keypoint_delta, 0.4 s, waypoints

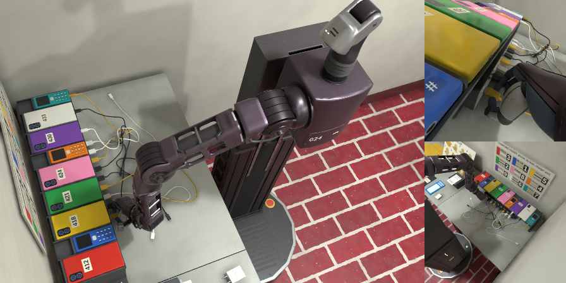R -135 1430 584, -36 93 -12, -40 -3 91, 6, tips 15 26 90, 15 51 92, 5 38 53, -8 36 47, -18 35 43. Base. Camera 1450, 11 84 53, 99 -12 0

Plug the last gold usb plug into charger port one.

R506501503501499493497500503t500497500i499504500m500500500r500500500l501499501 B500500500
